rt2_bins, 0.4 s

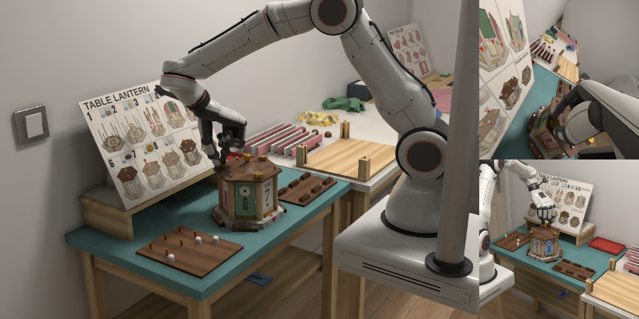R 609 47 170, -1 0 -100, -17 -98 0, 3, tips 11 49 177, 31 83 179, 10 63 98, -14 59 88, -31 58 79. Base. Camera -338 1160 720, 58 -73 -35, -79 -61 -3

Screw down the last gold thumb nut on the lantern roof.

0 128 128 128 128 128 128 255 131 123 128 124 133 129 128 128 128 128 128 128 128 128 128 128 128 128
